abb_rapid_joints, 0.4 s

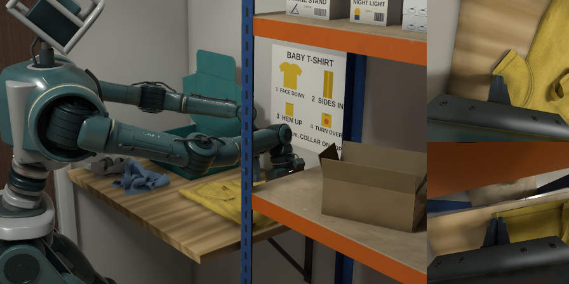R joints 70 7 -63 39 -136 90 -83, 637 -176 16, 10 -25 -96, -94 -35 -1, 3. L joints 75 5 -78 35 81 -75 -41, 634 72 16, 7 -19 -98, -93 -36 0, 0. Torso joints 360. Base. Camera -91 -1658 754, 30 90 -31, 95 -32 -1
T_ROB_R: MoveAbsJ [69.6,6.8,-63.3,38.7,-136.4,89.8,-82.6], vmax, fine, tool0;
T_ROB_R: g_MoveTo 3.1;
T_ROB_L: MoveAbsJ [74.9,5.3,-78.2,34.9,80.8,-74.9,-41.3], vmax, fine, tool0;
T_ROB_L: g_MoveTo 0.0;
Set_torso [360.1];
Set_base [0.0,0.0,0.0];

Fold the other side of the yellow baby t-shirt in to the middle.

T_ROB_R: MoveAbsJ [69.4,6.7,-63.4,38.1,-136.4,89.5,-82.8], vmax, fine, tool0;
T_ROB_R: g_MoveTo 0.4;
T_ROB_L: MoveAbsJ [75.3,6.7,-78.1,38.2,80.5,-76.0,-39.4], vmax, fine, tool0;
T_ROB_L: g_MoveTo 1.7;
Set_base [-0.2,-0.1,0.0];
